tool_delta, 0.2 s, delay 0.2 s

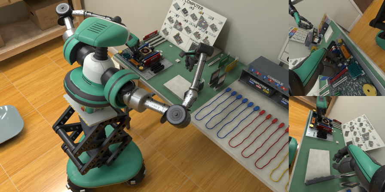R 234 943 1059, -1 100 -2, -19 2 98, 5, tips 15 37 125, 24 57 126, 6 57 126, -10 40 66, -22 39 59. L -71 1056 1342, 26 95 18, -64 3 77, 1, tips 16 -39 124, 24 -55 126, 6 -55 125, -10 -43 56, -22 -41 51. Base. Camera 1964, -1 74 67, 100 1 0

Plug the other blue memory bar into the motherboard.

R500500500500500500501t500499500m500500500r500500500l501500500 L503500499500501500499t502485495i498510496m500507496r500500500l501500501 B500500500
